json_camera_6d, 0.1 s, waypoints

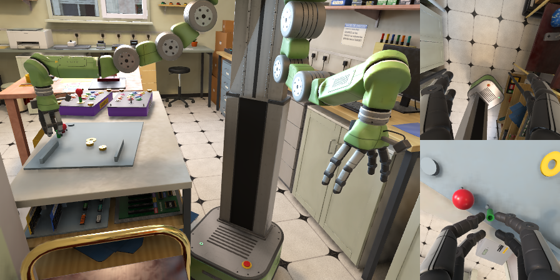R -626 -36 1132, -3 91 41, 70 31 -64, 16, tips 18 -16 147, 18 16 147, -18 17 147, -18 -16 147. L 352 94 687, -3 91 41, -93 12 -35, 126, tips 18 74 147, 18 -74 147, -18 -74 147, -18 74 147. Base. Camera 494, 3 -91 -41
{"right": {"position": [-0.626, -0.036, 1.132], "rotation": [0.713, -0.266, 0.649, 0.701, 0.309, -0.643], "gripper": 0.016, "thumb": [0.018, -0.016, 0.147], "index": [0.018, 0.016, 0.147], "middle": [-0.018, 0.017, 0.147], "ring": [-0.018, -0.016, 0.147]}, "left": {"position": [0.352, 0.094, 0.687], "rotation": [0.371, 0.393, -0.841, -0.928, 0.124, -0.351], "gripper": 0.126, "thumb": [0.018, 0.074, 0.147], "index": [0.018, -0.074, 0.147], "middle": [-0.018, -0.074, 0.147], "ring": [-0.018, 0.074, 0.147]}, "base": [0.000, 0.000, 0.000]}

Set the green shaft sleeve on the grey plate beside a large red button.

{"right": {"position": [-0.626, -0.035, 1.133], "rotation": [0.713, -0.266, 0.649, 0.700, 0.309, -0.643], "gripper": 0.011, "thumb": [0.018, -0.012, 0.147], "index": [0.018, 0.013, 0.147], "middle": [-0.018, 0.014, 0.146], "ring": [-0.018, -0.013, 0.147]}, "left": {"position": [0.353, 0.094, 0.687], "rotation": [0.371, 0.394, -0.841, -0.928, 0.120, -0.353], "gripper": 0.126, "thumb": [0.018, 0.074, 0.147], "index": [0.018, -0.074, 0.147], "middle": [-0.018, -0.074, 0.147], "ring": [-0.018, 0.074, 0.147]}, "base": [0.000, 0.000, 0.000]}
